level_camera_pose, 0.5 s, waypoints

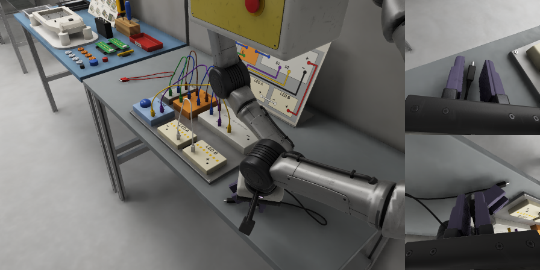R 120 587 487, 5 97 26, -98 -1 20, 11. L 85 676 596, -88 46 -11, -13 0 99, 25. Base. Camera 714, -1 62 79, 100 1 0
R530647372505597526402499520011 L521669399412546489487500599025 B500500500

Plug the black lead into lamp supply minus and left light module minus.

R530647372505597526402499520000 L521672399412546488487499599025
